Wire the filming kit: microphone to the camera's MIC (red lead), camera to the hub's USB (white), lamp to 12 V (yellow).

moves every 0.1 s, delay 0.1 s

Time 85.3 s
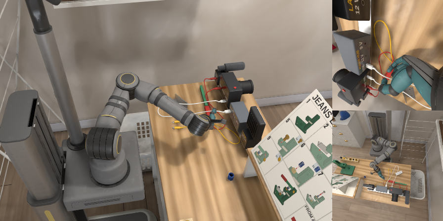C544 R551731483540500592501600500012t514522591i514556591m505537562e463691481

hold
hold
hold
Re501490498
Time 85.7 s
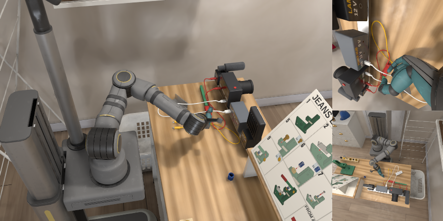C544 R548728482540500592501600500012t514522591i514556591m505537562e461689481

Re504470492
R501499499e506452485
Re508443477
Re509444471
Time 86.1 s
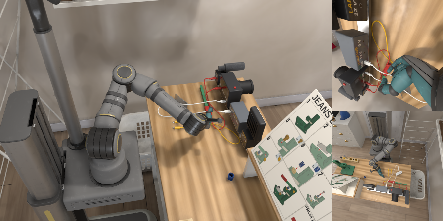C544 R548728482540499592501600500012t514522591i514556591m505537562e462680478

R500500499e510447466
Re511451462
Re512456459
Re513462458
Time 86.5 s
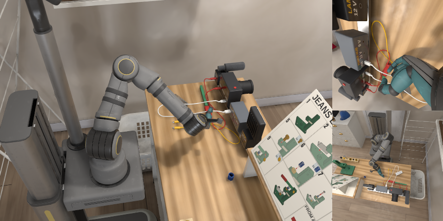C544 R548728482540499592501600500012t514522591i514556591m505537562e466661467

Re513468457
Re512473458
Re511479460
Re510484463
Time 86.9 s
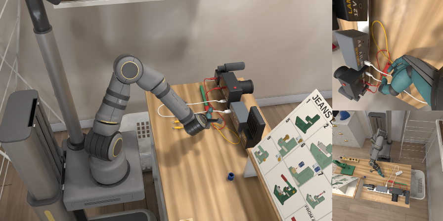C544 R548728482540499592501600500012t514522591i514556591m505537562e470649452

Re510488466
Re509490469
Re506494477
hold
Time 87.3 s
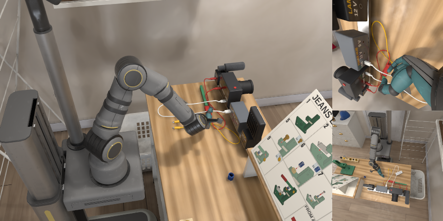C544 R548728482540499592501600500012t514522591i514556591m505537562e474644440

hold
hold
R504499501497494500500
R508498502494487499500
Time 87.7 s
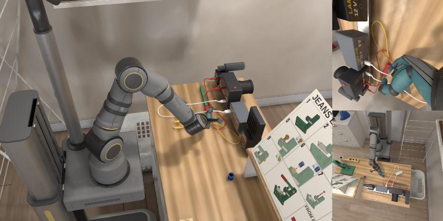C544 R548728482539500592501600500012t514522591i514556591m505537562e475643437

R514496503491479498500
R517496503489475497500
R518496503488472495500
R516496503488471493500
